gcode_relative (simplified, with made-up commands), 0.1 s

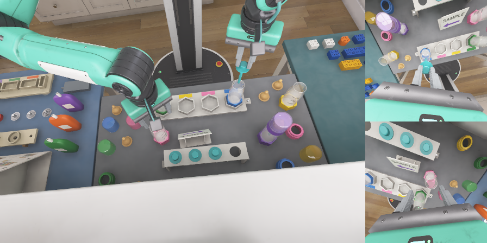R 551 -123 165, 1 1 -100, 49 -87 -1, 68. L 455 135 235, 1 -1 -100, -43 -90 0, 19. Base. Camera 792 -22 672, -39 -5 -92, 9 99 -9

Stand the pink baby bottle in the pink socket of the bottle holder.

T1 G91 G1 X1.6 Y-2.7 Z-6.0
T2 G91 G1 X0.0 Y0.0 Z0.0 A0.0 B0.0 C0.0 S15.0
